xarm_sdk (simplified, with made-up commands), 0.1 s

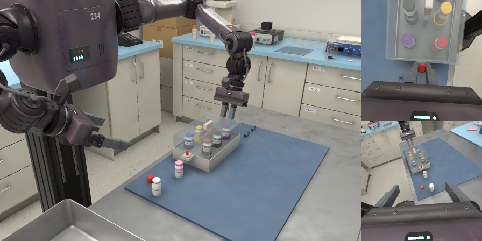R 351 -142 1072, 19 84 -51, 95 -28 -11, 110. L 405 348 919, -1 -33 -95, -100 1 0, 17. Base. Camera 868 -600 1420, -52 74 -43, 82 57 0
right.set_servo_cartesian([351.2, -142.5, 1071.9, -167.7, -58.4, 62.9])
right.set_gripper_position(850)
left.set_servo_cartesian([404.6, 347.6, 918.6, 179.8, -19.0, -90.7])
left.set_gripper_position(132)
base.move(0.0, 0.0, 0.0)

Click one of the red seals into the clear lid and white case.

right.set_servo_cartesian([351.9, -142.0, 1072.2, -167.7, -58.4, 62.9])
left.set_servo_cartesian([405.1, 348.4, 924.9, 179.7, -19.0, -90.7])
left.set_gripper_position(92)
base.move(0.2, -0.1, 0.0)
